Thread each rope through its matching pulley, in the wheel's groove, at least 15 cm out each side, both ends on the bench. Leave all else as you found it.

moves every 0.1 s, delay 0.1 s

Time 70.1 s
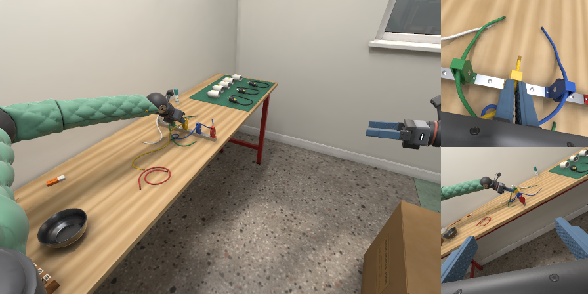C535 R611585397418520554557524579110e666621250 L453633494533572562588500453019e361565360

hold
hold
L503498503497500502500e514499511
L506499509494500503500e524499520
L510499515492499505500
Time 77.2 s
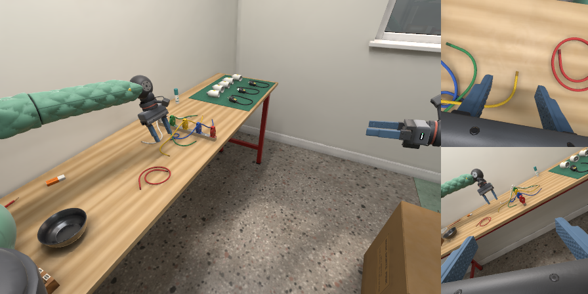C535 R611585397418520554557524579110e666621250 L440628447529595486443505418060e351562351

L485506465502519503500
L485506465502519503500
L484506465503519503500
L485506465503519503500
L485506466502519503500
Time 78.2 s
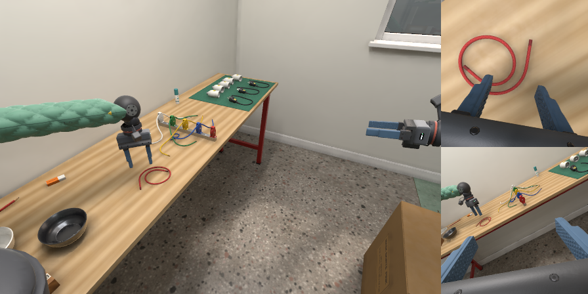C535 R611585397418520554557524579110e666621251 L424636412506598482404502474060e335558331

L496500490500505501500
L499500496500502500500
hold
hold
L499506501500499500460
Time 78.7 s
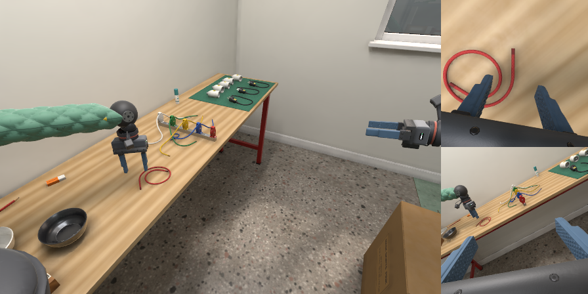C535 R611585397418520553557524579110e666621251 L422638407503598483401500484060e333558328

L499514503500498500460
L499520504500498501460
L499519503500499501460
L499516501501499500479
L499512500
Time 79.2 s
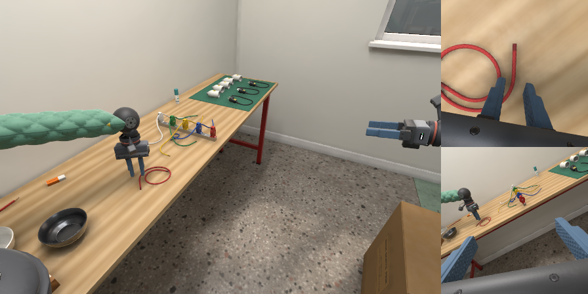C535 R611585397418520554557524579110e666621251 L421646409503598483402500481016e335559330

L500507499
L501504499500500500500
L501502499
L500500499
hold
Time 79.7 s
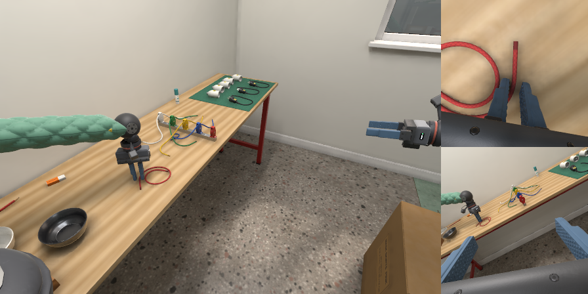C535 R611585397418520554557524579110e666621251 L421650409503598483402500481016e335560331

hold
L500499499500500500484
hold
hold
hold
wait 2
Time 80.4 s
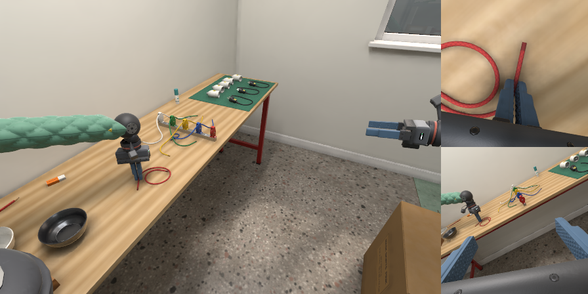C535 R611585397418520554557524579110e666621251 L421650409503598483402500481005e335560331

L501494499
L502487501
L504474505500496500500
L506460508499490499500
L507449511498484498500
L508445513498482497500
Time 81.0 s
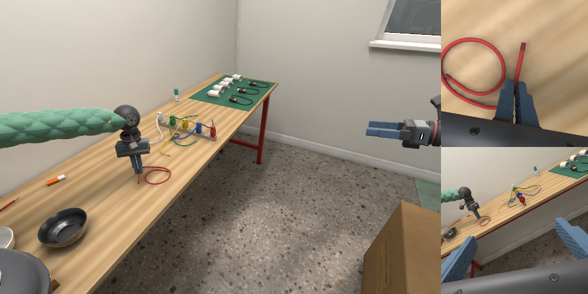C535 R611585397418520554557524579110e666621251 L423638412506598482404501472005e335558330

L509443514497482497500
L509444514497482498500
L509443516498481498500e508497514
L510443516498481497500e509496514
Re498499505 L510441516498481497500e511495516
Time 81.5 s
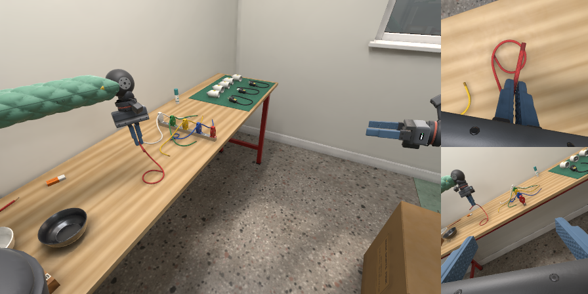C535 R611585397418520554557524579110e666621251 L427613419515597482417503444005e336557332

L509442515497481497500
L509442516498481498500
L510441516498481498500
L510444516498481498500
L509442516497481497500
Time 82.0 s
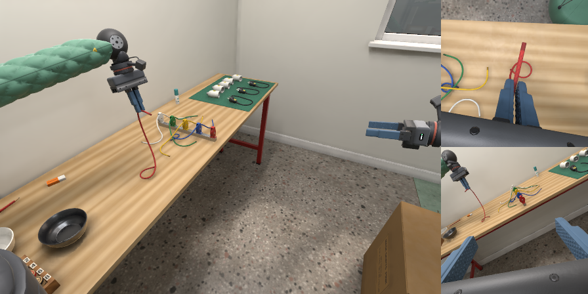C535 R611585397418520554557524579110e666621250 L431584428526595485441503420005e340555338

L509443516498481497500
L509442516498481497500e519489521
L510442516498481498500
L511442516498481498500
L517457518499481497500
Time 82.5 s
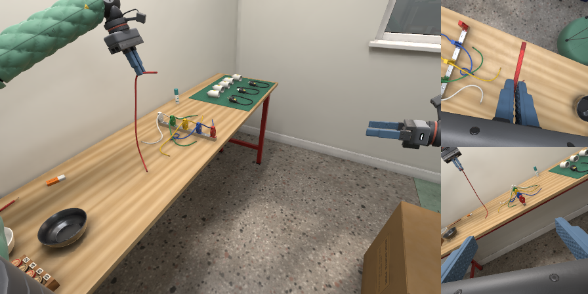C535 R611585397418520554557524579110e666621250 L436551439535593492475501403005e350548349

L527482521500481497500
L532511519501481497500
L531534513502481497500
L526546508503481496500
L525551506503481496500
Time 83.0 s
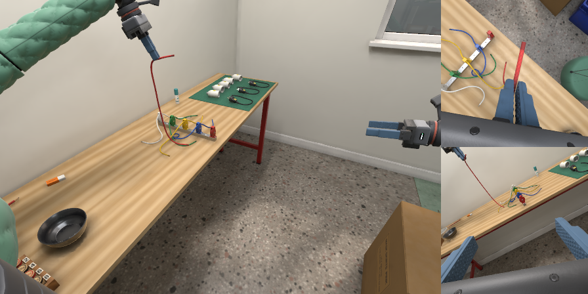C535 R611585397418520554557524579110e666621250 L449552448541591505509501400005e353550352

L525552505503480496500e498509498
L525552505502481497500
L525552506502481497500
L525552506502482497500
L525552506503481496500
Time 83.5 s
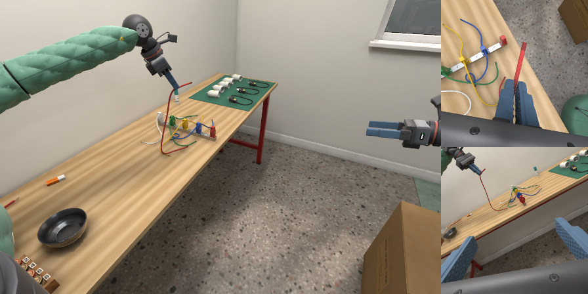C535 R611585397418520554557524579110e666621251 L462580452541588523543503410005e352555352

L524551505503481496500
L524550505502481497500
L524551505502481497500e517512516
L523551505502481497500e519512517
L519552503502481497500
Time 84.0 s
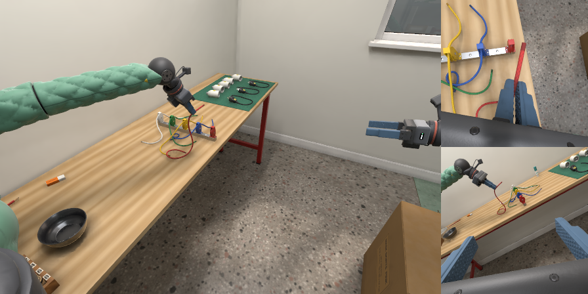C535 R611585397418520554557524579110e666621250 L475607456536585539571503430005e356561356

L513551501502482497500
L507547499502484497500
L503539498502487498500
L501526498502492499500
L500514498501496499500
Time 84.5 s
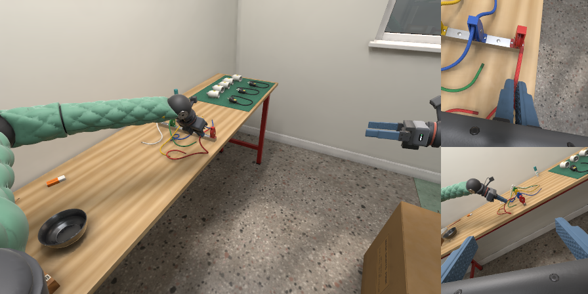C535 R611585397418520554557524579110e666621250 L480633457527582550588500452005e360569359

hold
hold
hold
hold
L503498505498500501500
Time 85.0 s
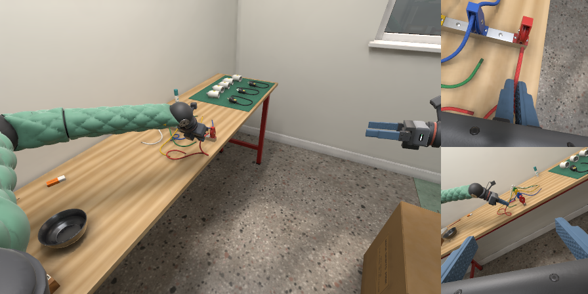C535 R611585397418520554557524579110e666621250 L479635457527582551589500454005e360569359

L506498510496500502500e519500516
L507498512496500503500
L506498510497500503500
L503498505498500502500
hold
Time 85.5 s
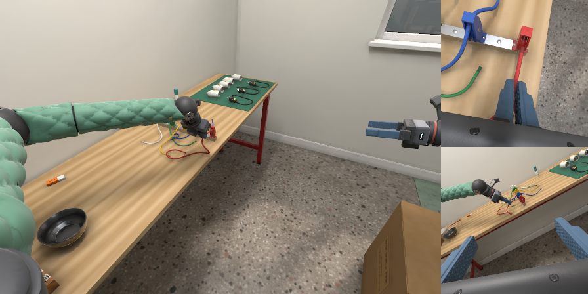C535 R611585397418520553557524579110e666621250 L482635462523586546589501454005e366568364

hold
hold
hold
hold
L501499500
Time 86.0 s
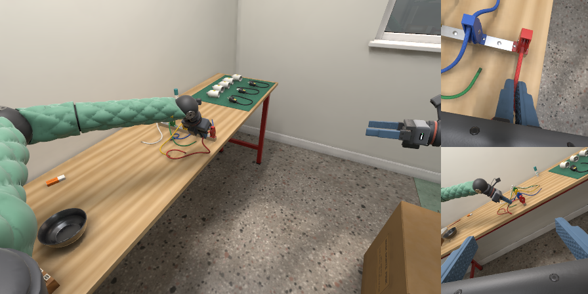C535 R611585397418520554557524579110e666621250 L482634462523586546589501454005e366568364

hold
L501498499
hold
hold
L502498501
L504498504
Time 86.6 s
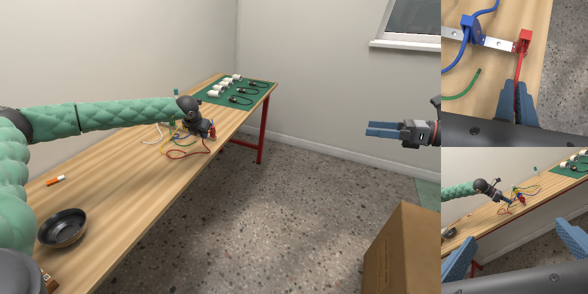C535 R611585397418520554557524579110e666621250 L482635463523586546589501454005e367568365

L505498508
L505497509
L506497511
L507497512
L509497512
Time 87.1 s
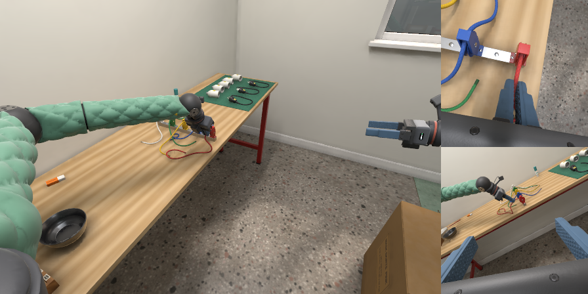C535 R611585397418520554557524579110e666621250 L485635469523586546589501454005e371569368

L508497513
L507498511
L506498509
L503498504
hold
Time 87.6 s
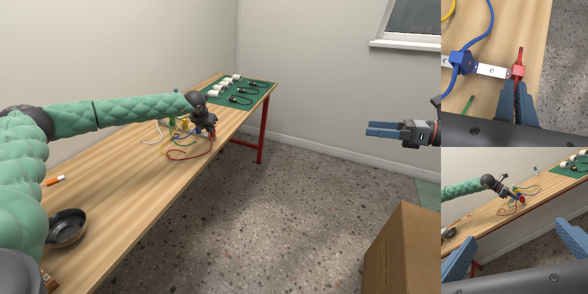C535 R611585397418520554557524579110e666621250 L488634474523586546589501454005e376570371

hold
hold
L501498499500500500523
hold
hold
hold
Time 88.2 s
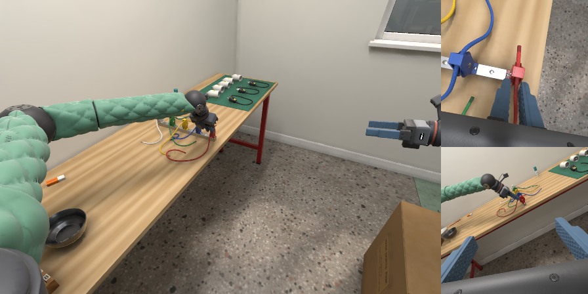C535 R611585397418520554557524579110e666621250 L488634474523586546589500454028e376570371

L500498499
L503498504
L507498510
L510498515501500499500e522502513
L511498519
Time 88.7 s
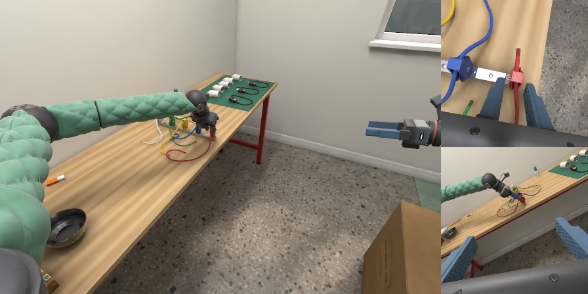C535 R611585397418520554557524579110e666621250 L490635477524586546589500454028e380571373

L510497518
L509498514501499500500
L505497508
L502497502501500500500
hold
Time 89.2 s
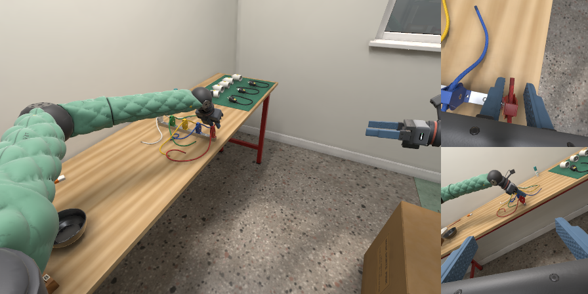C535 R611585397418520554557524579110e665621250 L494635485524585547589500455028e385571376

L500498498500500500472
hold
hold
hold
L500498499
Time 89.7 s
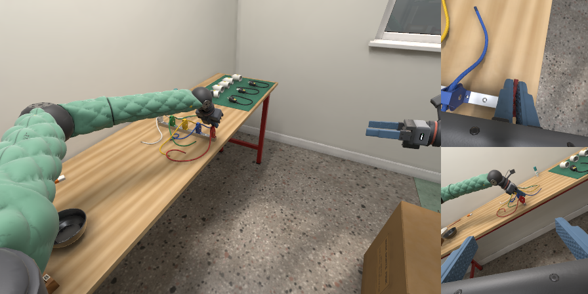C535 R611585397418520554557524579110e666621250 L494635485524585547589500454005e385571376

hold
L500498500
L503498504
L507497511
L511498521502497499500
L514499530505493499500
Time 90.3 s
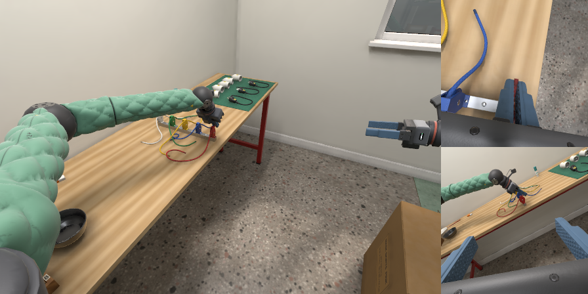C535 R611585397418520554557524579110e666621250 L496634489524585547589500455005e390572378

L516502536506491498500
L518504539507490498500
L516509540507489498500e549511516
L515513538507490498500
L513517534
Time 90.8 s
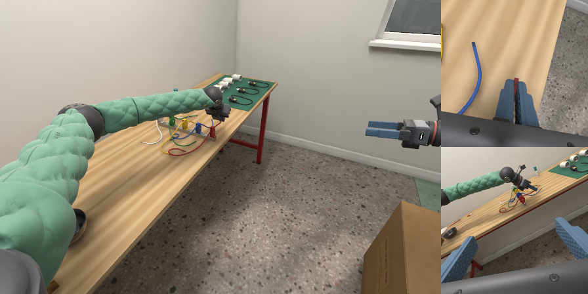C535 R610585397418520554557524579110e665621250 L503638508518579558595500470005e408576385

L512521530502498499500
L509518522
L506514512501499500500
L502507504
hold
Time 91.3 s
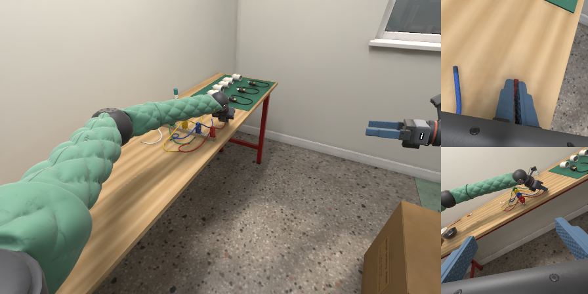C535 R610585396418520554557524579110e665621249 L508647520517578561596500474005e421581387

hold
hold
hold
hold
hold
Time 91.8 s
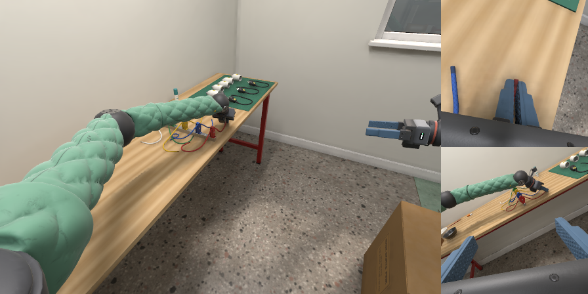C535 R610585396418520554557524579110e665621250 L508648521516577561597500474005e421581388

L499497498
hold
hold
hold
L500498498500500500511
hold
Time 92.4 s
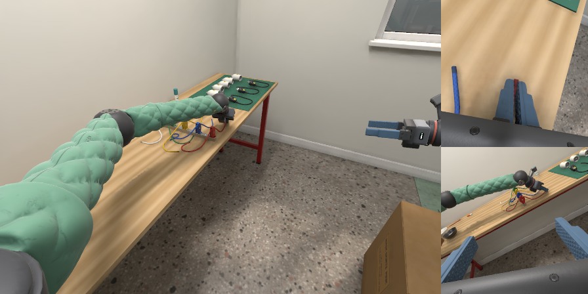C535 R610585396418520554557524579110e665621250 L507648521516577561597500474008e421581388

hold
hold
L500493498
L499484496
L496472492500500500540
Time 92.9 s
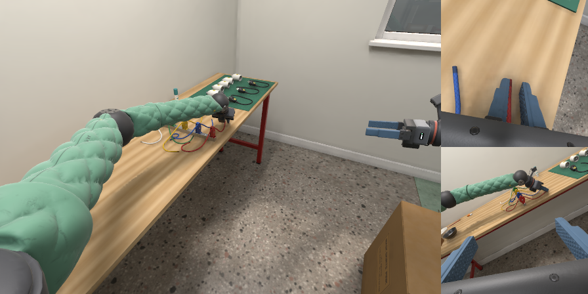C535 R610585396418520554557524579110e665621249 L507646520516577561597500474016e420580387

L492460485500500500540
L486453479500501500540
L478453472500501500540e467481493
L471458466499501500540
L468461464499501500521
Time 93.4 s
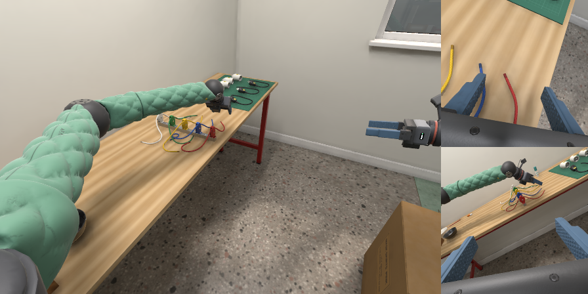C535 R610585396418520554557524579110e665621250 L498625509517577561596500473097e400570383

L467467463
L465469462
L463474461
L460479461499501501500e462490479
L457484460
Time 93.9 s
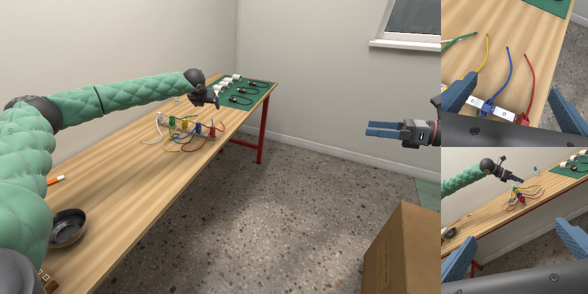C535 R611585397418520554557524579110e666621250 L482612492517577561596500473100e380566374

L456487461499501500500
L456490461
L455490462499501500500
L455491461
L456491462
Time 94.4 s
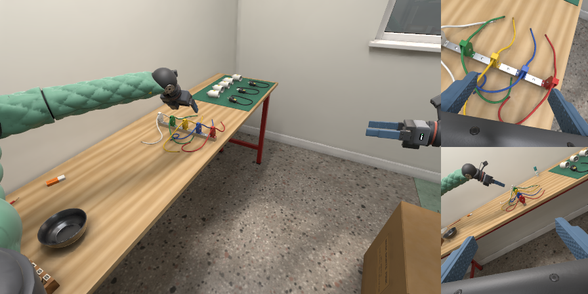C535 R611585397418520554557524579110e666621250 L459607472518578560596500471100e356561356

L460492465
L471493474499501500500
L484496484
L493498493
hold
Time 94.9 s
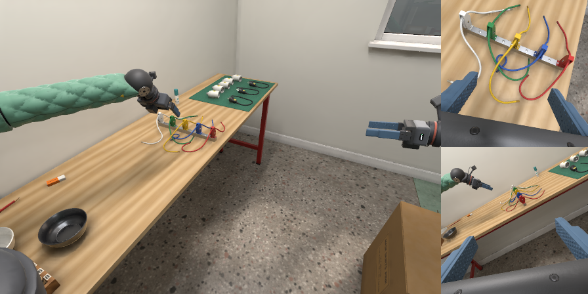C535 R611585397418520554557524579110e666621251 L444604459518579559595500470100e342559340

L500498499
hold
hold
hold
L502497498
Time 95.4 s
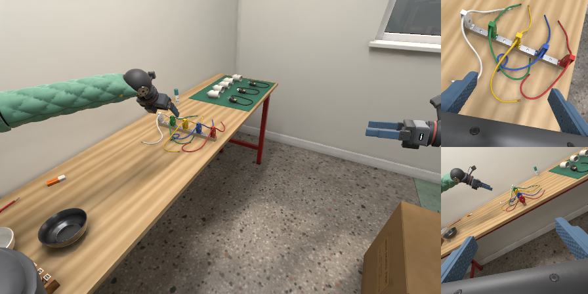C535 R611585397418520554557524579110e666621251 L444604459518579559595500470100e341558339

hold
hold
hold
hold
hold
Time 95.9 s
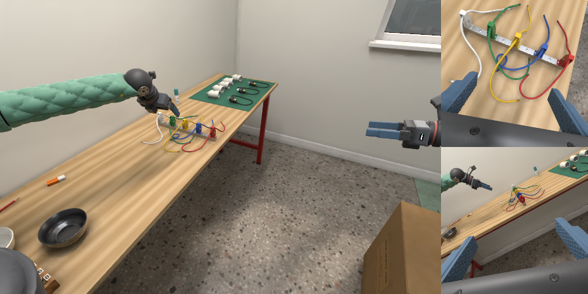C535 R611585397418520554557524579110e666621250 L444604459518579559595500470100e341558339

hold
hold
hold
hold
hold
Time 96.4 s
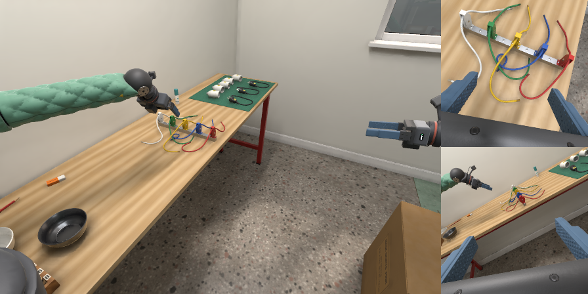C535 R611585397418520554557524579110e666621250 L444604459518579559595500470100e341558339

done
